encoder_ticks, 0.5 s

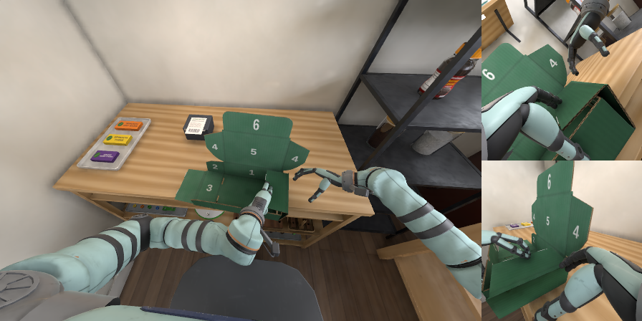R joints 16 54 -20 110 116 -60 17, 403 -170 890, -32 66 -68, 86 50 8, 72, tips 13 -4 105, 18 78 105, 3 83 105. L joints 35 19 -72 126 11 -109 101, 352 -43 872, 39 -12 -91, -87 28 -41, 81, tips 13 11 103, 18 -88 105, 3 -90 105. Torso joints 253. Base. Head 6 46. Camera 130 6 1372, 61 7 -79, 10 -99 -1
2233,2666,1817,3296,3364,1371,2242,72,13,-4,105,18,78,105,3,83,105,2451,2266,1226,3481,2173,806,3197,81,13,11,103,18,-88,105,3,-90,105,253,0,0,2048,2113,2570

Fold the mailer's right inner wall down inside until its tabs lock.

2231,2608,1846,3374,3227,1367,2015,40,13,13,105,18,64,105,3,67,105,2451,2266,1226,3480,2175,807,3197,81,12,10,103,18,-90,104,3,-88,105,253,0,0,2048,2114,2570
